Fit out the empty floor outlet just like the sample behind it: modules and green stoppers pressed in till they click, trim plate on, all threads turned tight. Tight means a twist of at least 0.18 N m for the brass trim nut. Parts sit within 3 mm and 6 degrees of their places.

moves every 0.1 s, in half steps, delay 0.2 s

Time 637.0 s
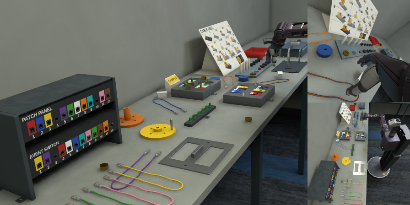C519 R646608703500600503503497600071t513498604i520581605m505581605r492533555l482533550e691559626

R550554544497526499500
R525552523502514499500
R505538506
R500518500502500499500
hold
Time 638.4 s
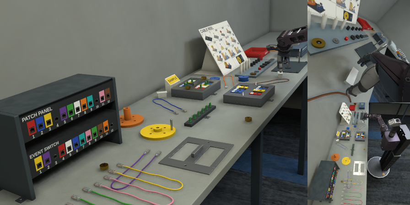C519 R660621715500600500527500596071t513498604i520581605m505581605r492533555l482533550e680561631

R500524500t500513500i500487500m500488500
R500530500t500513500i500488500m500488500
R499526498t500511500i500490500m500488500
R501516497t500507500i499497500m500497500
Rt501518498i499492499m500494499r500500498l500500498
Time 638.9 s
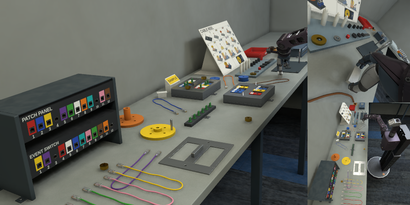C519 R660625716500600500527500596048t513509604i520569605m505570605r492533555l482533550e678561632

Rt502528494i499487498m500490497
Rt502527493i499486498m500489497r500500497l501500498
R498498496t502528492i499482497m499485496l501501498
Rt502525493i498481497r500500498
Rt502522494i498483497m499486497r500500498l500500498
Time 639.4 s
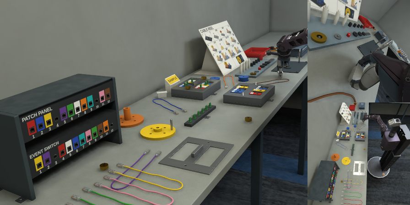C519 R660627716500600500527500596038t513517604i520567605m506567604r492533553l482533548e677562632

R498494496t502520495i499487498m500489498r500500498l500500498
R498474496t502517497i499490499m500492499r500500498
R498448496500498500500t502514498i500492499m500494499r500500498l500501498
R494418492500496500500t501512498i499493499m500495499r500501498
R484404483500492500500t501510498i499494499m500496499
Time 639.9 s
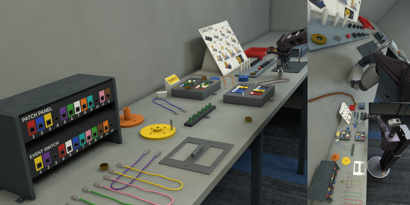C519 R660624716500600500527500596038t513515604i520565605m505565605r492533550l482534545e678561632

R453428450500474500500t501509499r500501499l500501499
R420468416501452497500t501511498i500492499m500495499r500501499
R399494393503440496500t501517497i500489499m500492499
R394500388503438496500t502520496i499488498m500491498r500501499
R392502389501438497500
